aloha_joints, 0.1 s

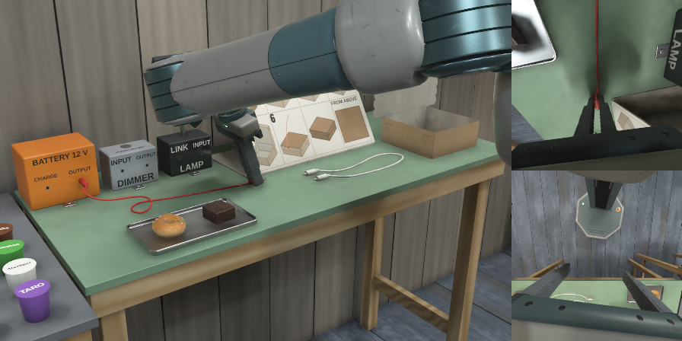R joints 108 12 -80 126 -68 90 -64, 361 21 332, 0 0 -100, 0 100 0, 128. L joints 70 30 -81 68 88 -71 -51, 730 174 15, 3 -31 -95, 100 9 0, 12. Torso joints 729. Base. Camera -399 702 522, 84 -40 -36, -43 -90 -2
[1.223, 0.529, -1.411, 1.182, 1.542, -1.234, -0.890, 0.09, 1.880, 0.207, -1.402, 2.197, -1.192, 1.578, -1.125, 1.00, 0.729, 0.000, 0.000, 0.000]

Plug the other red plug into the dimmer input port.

[1.227, 0.533, -1.409, 1.192, 1.542, -1.237, -0.874, 0.00, 1.880, 0.207, -1.401, 2.196, -1.191, 1.578, -1.125, 1.00, 0.728, 0.000, 0.000, 0.000]
